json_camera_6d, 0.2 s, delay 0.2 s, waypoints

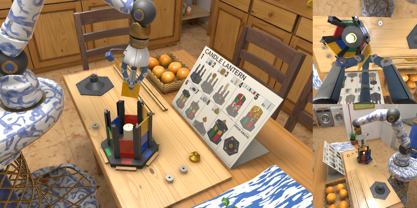R -84 -66 916, -19 78 60, 5 -60 80, 0, tips 0 -9 145, 5 5 144, -5 5 145. Base. Camera 763, 3 -79 -61
{"arm": {"position": [-0.084, -0.066, 0.916], "rotation": [-0.981, -0.178, -0.075, 0.049, -0.604, 0.795], "gripper": 0.000, "thumb": [0.000, -0.009, 0.145], "index": [0.005, 0.005, 0.144], "middle": [-0.005, 0.005, 0.145]}, "base": [0.000, 0.000, 0.000]}

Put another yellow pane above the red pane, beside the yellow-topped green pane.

{"arm": {"position": [-0.084, -0.053, 0.924], "rotation": [-0.981, -0.177, -0.074, 0.049, -0.604, 0.795], "gripper": 0.031, "thumb": [0.000, 0.017, 0.127], "index": [-0.022, -0.013, 0.117], "middle": [0.024, -0.014, 0.116]}, "base": [0.000, 0.000, 0.000]}
